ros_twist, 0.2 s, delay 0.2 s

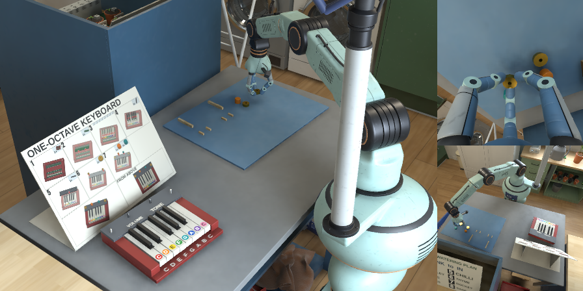R 631 -273 47, -1 -1 -100, 84 55 -1, 19, tips 0 -17 146, 15 8 146, -15 9 146. Base. Camera -574 1156 1140, 57 -58 -59, -71 -71 1

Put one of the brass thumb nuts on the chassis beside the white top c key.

twist: {linear: {x: 0.000, y: 0.000, z: 0.000}, angular: {x: 0.00, y: 0.00, z: 0.00}}
gripper: {position: 0.004}
thumb: {thumb_x: 0.000, thumb_y: 0.000, thumb_z: 0.000}
index: {index_x: 0.000, index_y: 0.000, index_z: 0.000}
middle: {middle_x: 0.000, middle_y: 0.000, middle_z: 0.000}
cmd_vel: {linear: {x: 0.000, y: 0.000}, angular: {z: 0.00}}
